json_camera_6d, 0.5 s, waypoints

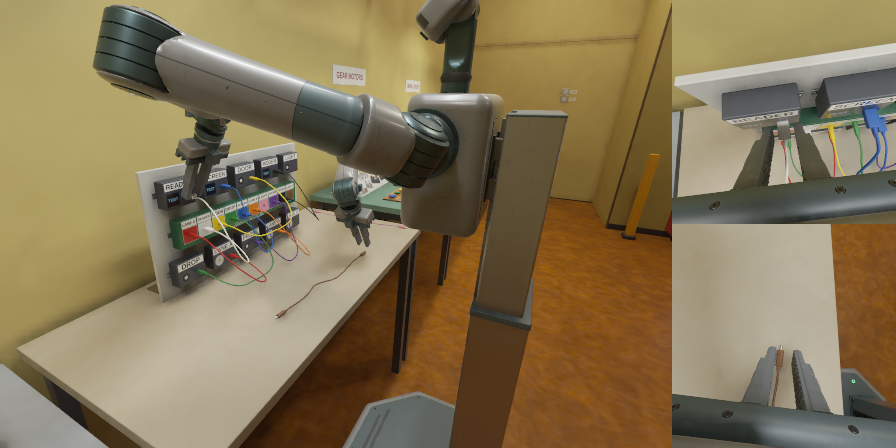R 101 66 1272, 28 67 69, 83 19 -52, 24. L -393 -86 945, -44 72 53, 48 -31 82, 30. Base. Camera 564, 1 -94 -35
{"right": {"position": [0.101, 0.066, 1.272], "rotation": [0.479, -0.719, 0.503, 0.833, 0.193, -0.518], "gripper": 0.024}, "left": {"position": [-0.393, -0.086, 0.945], "rotation": [-0.759, -0.615, 0.211, 0.480, -0.311, 0.821], "gripper": 0.030}, "base": [0.000, 0.000, 0.000]}

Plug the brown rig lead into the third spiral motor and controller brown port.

{"right": {"position": [0.100, 0.066, 1.273], "rotation": [0.479, -0.719, 0.503, 0.833, 0.192, -0.518], "gripper": 0.024}, "left": {"position": [-0.378, -0.098, 0.931], "rotation": [-0.766, -0.610, 0.203, 0.464, -0.307, 0.831], "gripper": 0.030}, "base": [0.000, 0.000, 0.000]}
